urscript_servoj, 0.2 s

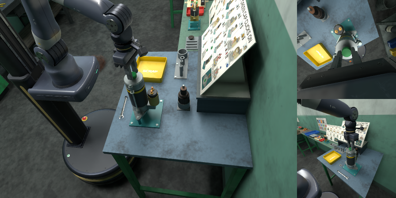R joints 16 24 87 -1 70 -1, 465 -115 260, -1 -1 -100, -25 -97 1, 30. Torso joints 529. Base. Camera 705 -664 793, -22 61 -76, 97 17 -14
servoj([0.2727, 0.4118, 1.5196, -0.0111, 1.2165, -0.0133])
rq_move(186)
set_torso([0.529])
set_base([0.000, 0.000, 0.0000])

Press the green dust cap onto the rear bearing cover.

servoj([0.2711, 0.4180, 1.5283, -0.0117, 1.2012, -0.0114])
rq_move(204)
set_base([0.000, 0.000, -0.0001])
